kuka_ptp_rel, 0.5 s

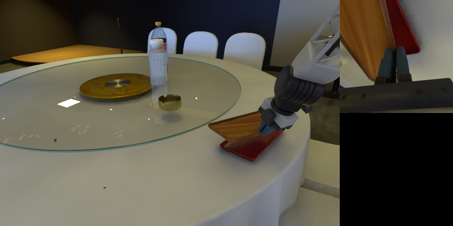R joints -1 4 25 117 26 12 -126, 715 33 106, 39 10 -92, -89 -21 -40, 6. Camera 143 469 490, 88 -18 -44, -21 -98 -3

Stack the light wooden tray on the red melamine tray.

PTP_REL {A1 6.50, A2 -3.56, A3 12.70, A4 -12.00, A5 13.52, A6 9.96, A7 -34.58}
GRIP(0.0)
